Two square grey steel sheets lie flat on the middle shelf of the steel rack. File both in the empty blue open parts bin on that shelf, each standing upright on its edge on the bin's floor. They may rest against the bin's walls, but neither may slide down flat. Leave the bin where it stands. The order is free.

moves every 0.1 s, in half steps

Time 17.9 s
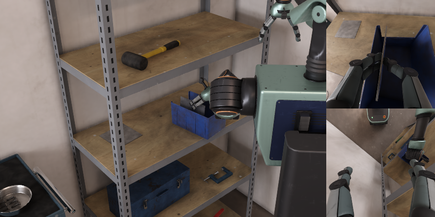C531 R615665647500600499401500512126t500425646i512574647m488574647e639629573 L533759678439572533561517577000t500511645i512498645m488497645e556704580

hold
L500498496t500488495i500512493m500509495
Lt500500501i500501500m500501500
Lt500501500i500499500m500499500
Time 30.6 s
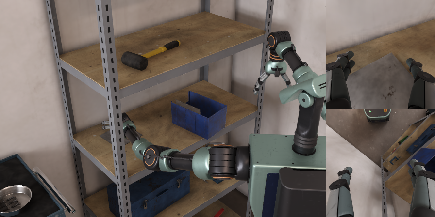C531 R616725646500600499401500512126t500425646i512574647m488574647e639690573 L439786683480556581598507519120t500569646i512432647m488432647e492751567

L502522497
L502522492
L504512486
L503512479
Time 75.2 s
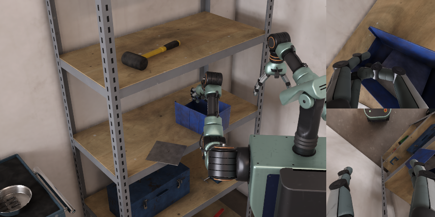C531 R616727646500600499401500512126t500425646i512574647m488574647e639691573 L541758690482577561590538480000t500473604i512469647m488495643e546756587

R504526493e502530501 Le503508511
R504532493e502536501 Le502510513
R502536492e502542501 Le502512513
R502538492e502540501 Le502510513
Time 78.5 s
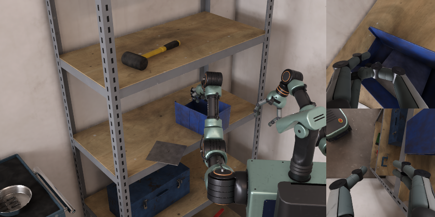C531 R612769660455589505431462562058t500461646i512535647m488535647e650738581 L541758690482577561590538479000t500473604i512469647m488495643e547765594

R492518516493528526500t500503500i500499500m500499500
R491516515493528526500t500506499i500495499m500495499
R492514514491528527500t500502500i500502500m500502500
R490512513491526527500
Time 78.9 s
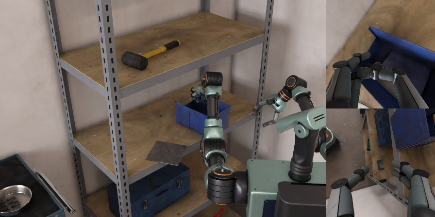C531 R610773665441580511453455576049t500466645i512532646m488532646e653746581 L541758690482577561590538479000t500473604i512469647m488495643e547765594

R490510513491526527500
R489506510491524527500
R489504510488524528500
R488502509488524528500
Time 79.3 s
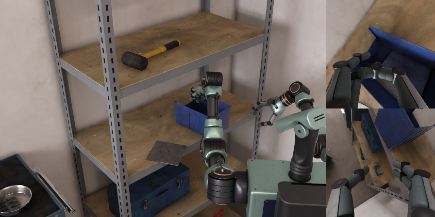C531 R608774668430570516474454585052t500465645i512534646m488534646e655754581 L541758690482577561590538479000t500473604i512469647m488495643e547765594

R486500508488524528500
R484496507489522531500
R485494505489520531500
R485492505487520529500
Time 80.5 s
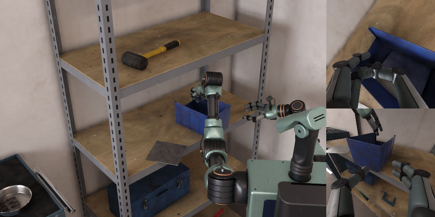C531 R596769673409524535533488594052t500465645i512534646m488534646e652775575 L541758690482577561590538479000t500473605i512469647m488495643e547765594

R439494505487508525500
R440496503493506515500
R454496503
R473498498
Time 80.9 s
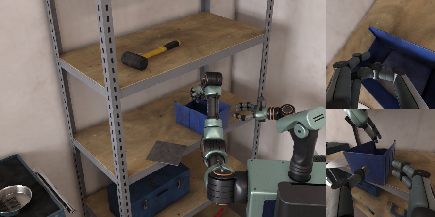C531 R583768675409514538539500592052t500465645i512534646m488534646e646774574 L541758690482577561590538480000t500473604i512469647m488495643e547765594

hold
hold
hold
hold
hold
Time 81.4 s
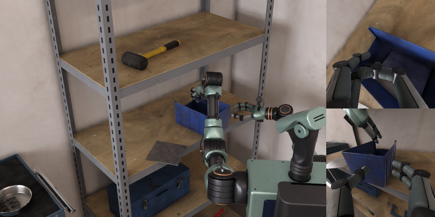C531 R582768675409514538539500592052t500465645i512534646m488534646e646773574 L541758690482577561590538479000t500473604i512469647m488495643e547765594

R504494493
hold
hold
hold
hold
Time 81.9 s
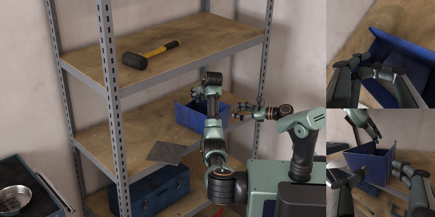C531 R582768675409514538539500592052t500465645i512534646m488534646e646774574 L541758690482577561590538479000t500473605i512469647m488495643e547765594

Li500513500
Li500510502
Li500510502
Li500511500
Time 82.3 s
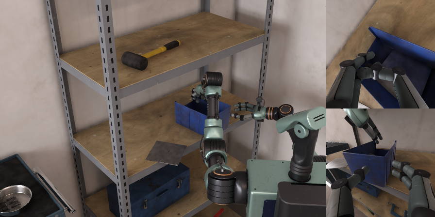C531 R582768675409514538539500592052t500465645i512534646m488534646e646774574 L541758690482577561590538480000t500473604i512478648m488495643e547765594

Li500514498
hold
hold
hold
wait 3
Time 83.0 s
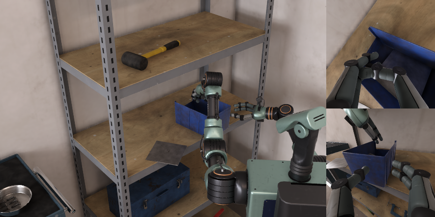C531 R582768675409514538539500592052t500465645i512534646m488534646e646774574 L541758690482577561590538480000t500474604i512487648m488495643e547765594

L500498496
hold
Lm500504499
hold
hold
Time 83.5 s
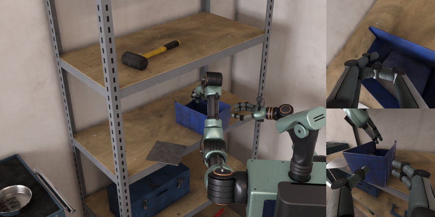C531 R582768675409514538539500592052t500465645i512534646m488534646e646774574 L541759690482577561590538479000t500474605i512487648m488495643e547765594

R495498497 L496510507496498495500
R488498497 L489524519490498489500
R482498499 L481536528489496484500
R482500499 L479542534488496481500
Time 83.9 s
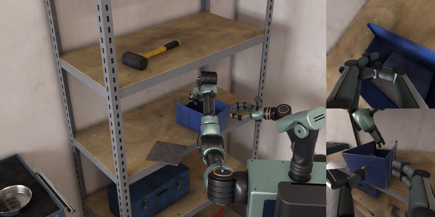C531 R579768675409514538539500592052t500465645i512534646m488534646e645773574 L538765695487582556594528479000t500474605i512487648m488495643e545760595

R482500499 L482548529486496480500
R483498497 L490548517485498482500
R486496496 L495546504488498486500
R488498497 L499540497491496488500
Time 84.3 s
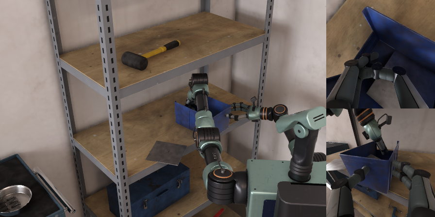C531 R576768675409514538539500592052t500465645i512534646m488534646e643771575 L536774699496588548596516479000t500474605i512487648m488495643e541751596

R492498498 L500536496494498491500
R495498497 L500530496496500495500
R498496496 L501524494498500496500
R498496496 L501522494
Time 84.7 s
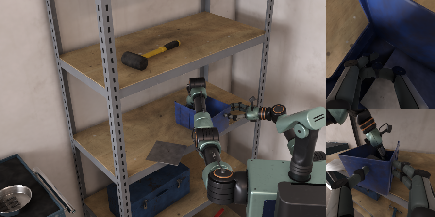C531 R574768676409514538539500592052t500465645i512534646m488534646e643769575 L536782699500590544597510480000t500474605i512487648m488495643e540751596

L500518496
Rt500499500 L500514496
R500498496 L501512494
L503510495
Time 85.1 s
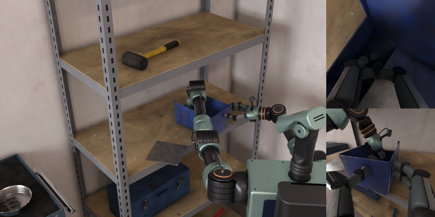C531 R574768676409514538538500592052t500465645i512534646m488534646e643769575 L536785699500590544597510480000t500474604i512487648m488495643e539754596

hold
hold
hold
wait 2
L501498494
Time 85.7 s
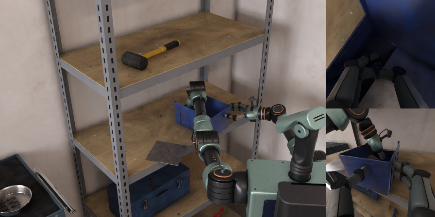C531 R574768676409514538538500592052t500465645i512534646m488534646e643769575 L536786699500590544597510480000t500474604i512488648m488495643e539754596

hold
hold
hold
Rt500501500 L505496491
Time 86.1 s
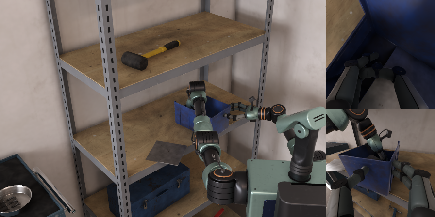C531 R574768676409514538538500592053t500464645i512534646m488534646e643769575 L536786698500590544597510480000t500474605i512488648m488495643e539755596

L508496486
Rt500501501 L512498484
L511498486
L510498487
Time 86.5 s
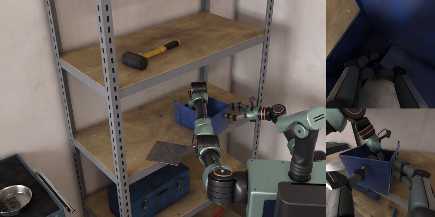C531 R574768676409514538538500592052t500465646i512534646m488534646e643769575 L538786696500590544597510480000t500474604i512488648m488495643e540759595

L508496491
L505494491
L504490493502500501500m500508496
R500496496500500500500t500500499 L504484493m500513494
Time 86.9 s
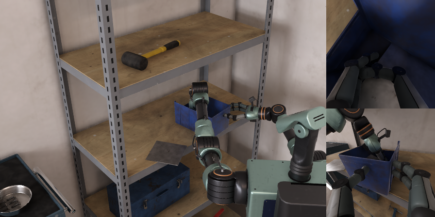C531 R574768676408514538538500592052t500465646i512534646m488534646e643769575 L538785695500590545597510480000t500474605i512488648m488494644e540761594

L507480492503498502500m500516492
L507474492m500516491
Rt500501500 L506474494504498500500m500516491
L505466496506498501500m500516491
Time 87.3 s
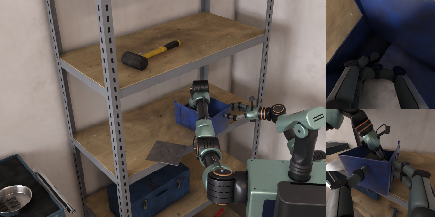C531 R574768676408514538538500593053t500464645i512534646m488534646e643769575 L539782695499588547598511481000t500474605i512488648m488497642e541761594

L504464493506498501500
R499496495t500502500 L507462492506498501500
L507464492506498501500m500515493
L507474492m500514493
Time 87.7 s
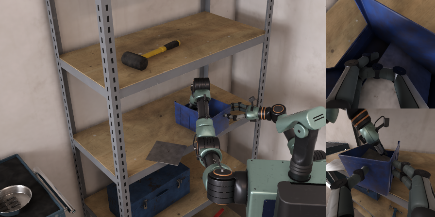C531 R574768676408514537538500593053t500464645i512534646m488534646e643769575 L539777695498587550598513482000t500474605i512488648m488498642e541762594

Rt500502500 L506484494m500514494
Lm500514494
Rt500503500 Lm500514495
L506490494m500514494
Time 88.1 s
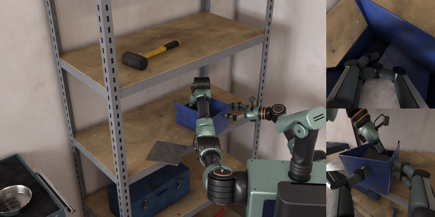C531 R574768676408514537538500593053t500464645i512534646m488534646e643768575 L539776695497587550598513483000t500475605i512488647m488497643e541761594

L509478494503498502500m500515492
L511466490505498503500m500516491
L513460489508498502500m500517490
L514462488508498502500m500517490
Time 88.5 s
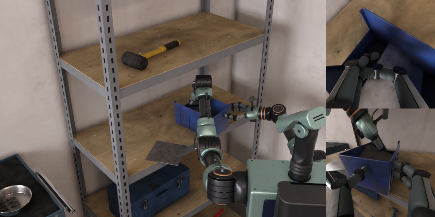C531 R574768676408514537538500593052t500465645i512534646m488534646e643768575 L540770694496585553598515484000t500474605i512489647m488498642e542762594

L514464485508496502500
L514466485506496501500m500516489
L515470483506496501500m500516490
L516470482506498501500
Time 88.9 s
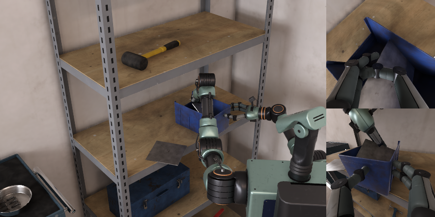C531 R574768676408514537538500593052t500465645i512534646m488534646e643768575 L541765692493582557598517487000t500475605i512489647m488500641e543763594

Rt500502501 L518472483506498501500m500514492
L518472483506498501500m500513494
L519474481508496502500i500505499m500513495
L519476481i500508497m500513495
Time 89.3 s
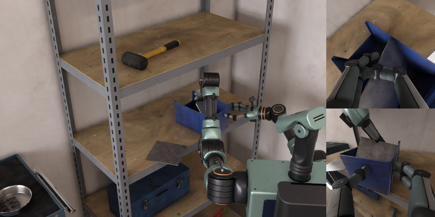C531 R574768676408514538538500593052t500466646i512534646m488534646e643768575 L544761689492579560598518489000t500474605i512489647m488500641e545766593

L513484487504498500500i500505499m500511496
R500498496i500499500 Li500503499m500513494
Rt500501499 Lm500513493
Lm500513491
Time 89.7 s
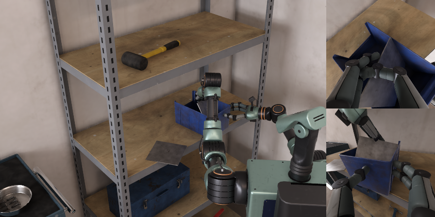C531 R574768676408514538538500592052t500466646i512535646m488534646e643768575 L545759688491578562598518491000t500475605i512490647m488499643e546767593

L503494495i500502500m500513492
L509488489502498501500m500512492
L515484483505498503500m500511492
L520482479506498501500i500503499m500511493
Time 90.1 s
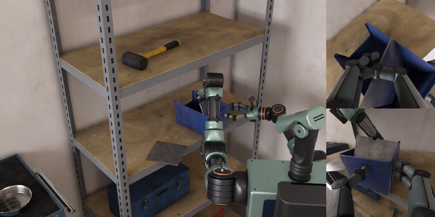C531 R574768676408514538538500592052t500466645i512535646m488534646e643769575 L547757686490577563598520492000t500475605i512489648m488500640e548767593

Rt500500499i500498500 L518484478506498501500
Rt500499500 L517488480504498500500t500497500m500509497
L517490480503498502500t500497499m500508498
L519490481503498502500m500507499
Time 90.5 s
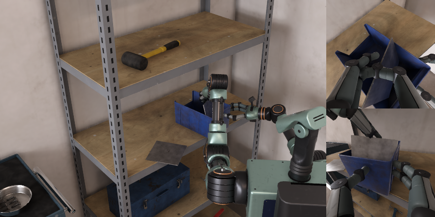C531 R574768676409514538538500592052t500465645i512534646m488534646e643769575 L550755683488575566598521494000t500474605i512489648m488498642e551770592

L519492481504498500500t500498500m500509498
L517492480504498500500m500510496
L516494482504498500500m500513494
L515494483503498502500m500515491
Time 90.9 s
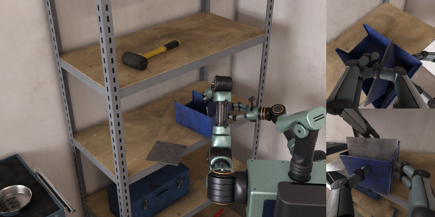C531 R574768676409514538538500592052t500465645i512534647m488534646e643769575 L553754680487572568598521496000t500475605i512489648m488498643e554773590

L514496485503498502500
L513496487t500497500m500513491
L512496488502498501500
Lm500509494
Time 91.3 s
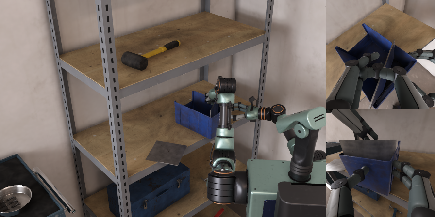C531 R574768676409514538538500592052t500465645i512534647m488534646e643768575 L555754678486571569597522497000t500474605i512489647m488501639e557775589

Lm500504499
Lm500501501
L499498497m500499502
Lt500498498
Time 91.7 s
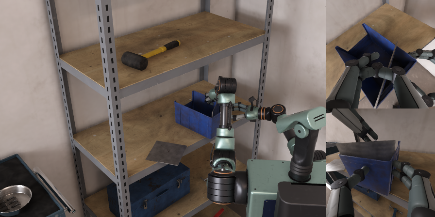C531 R574768676409514538538500592052t500465645i512534647m488534646e643768575 L555754678486571569597522498000t500474605i512489648m488496643e557775589

Lt500498497
Lm500503499
L500498500t500498498
Lt500498499
L499498497t500498500
Ri500498500 Lt500498501
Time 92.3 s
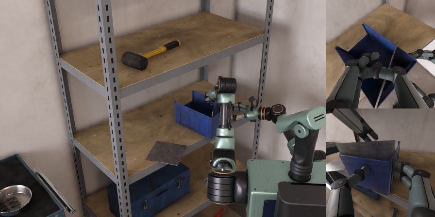C531 R574768676409514538538500592052t500465645i512534647m488534646e643768575 L555754678485571569597522498000t500474605i512489648m488496643e557775589

hold
L500492496503500502500
L499480495507500504500
L492468490508500510500
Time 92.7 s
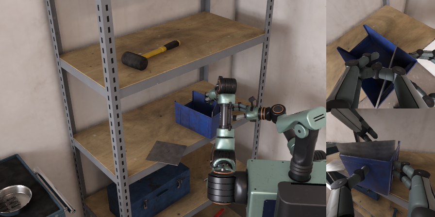C531 R574768676409514538538500592052t500465645i512534647m488534646e643768575 L555753678485570570597524498000t500474605i512489648m488496643e558775589

R499496495 L483460485512502514500
R496496495 L476460478515502518500
R491496495 L468466471515500518500
R490496494500498500500 L462472466512500519500
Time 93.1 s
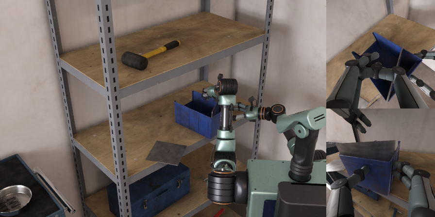C531 R573768676409514538538500592052t500465645i512534647m488534646e642768575 L550745674478560576594535500000t500473605i512489648m488495643e558777588

R487496494 L458480461512500519500
R487496494 L459484459512500519500
R487498494500498500500 L462488458510500518500
R490498494 L468490464507500516500
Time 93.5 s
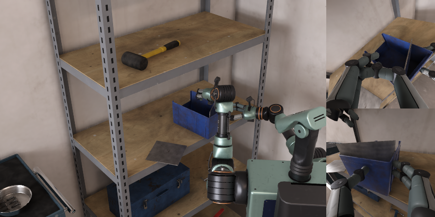C531 R571768676408514537538500593052t500465645i512534647m488534646e642765576 L542742667471552581589545503000t500474605i512489648m488495643e555784585

R492496493 L479494473504500512500
R494498494 L489498484503500507500
hold
hold
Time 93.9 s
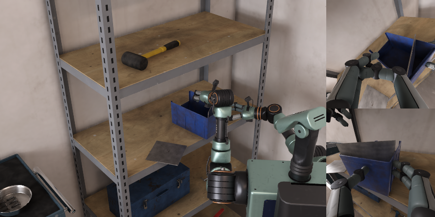C531 R569768676408514536537500593052t500465645i512534647m488534646e641763576 L538741663468547582586551504000t500473605i512489648m488495643e553787584

hold
R524496496 L491492480505500508500t500513523i500498499m500491503
R548494498499500502500 L480490460509500512500t500546540i500490499m500483504
R569492497501500503500i500500501 L472496441513502522500t500548537i500484499m500480503
